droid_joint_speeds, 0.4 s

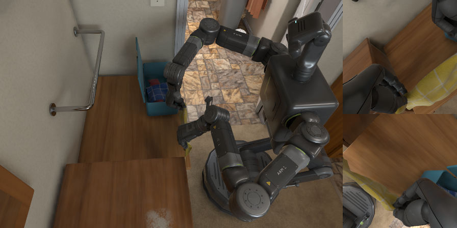R joints 107 21 -99 85 102 -87 56, 468 -56 171, -65 -7 -76, 75 8 -65, 0, tips 15 41 124, 21 52 126, 4 49 125, -12 47 121, -27 49 109. L joints 96 44 -86 127 56 -88 82, 456 127 172, -5 0 -100, -100 0 5, 0, tips 14 -37 125, 22 -51 126, 3 -49 126, -13 -47 122, -28 -49 109. Torso joints 198. Base. Camera 544 628 1021, -2 -60 -80, -100 -1 3

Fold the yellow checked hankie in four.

[-0.03, -0.06, -0.02, -0.16, 0.20, -0.14, -0.09, 1.00, 0.000, 0.000, 0.000, 0.000, 0.000, 0.000, 0.000, 0.000, 0.000, 0.000, 0.000, 0.000, 0.000, 0.000, 0.000, 0.01, -0.01, 0.02, 0.00, 0.13, -0.05, -0.01, 1.00, 0.000, 0.000, 0.000, 0.000, 0.000, 0.000, 0.000, 0.000, 0.000, 0.000, 0.000, 0.000, 0.000, 0.000, 0.000, 0.000, 0.000, 0.000, 0.000]
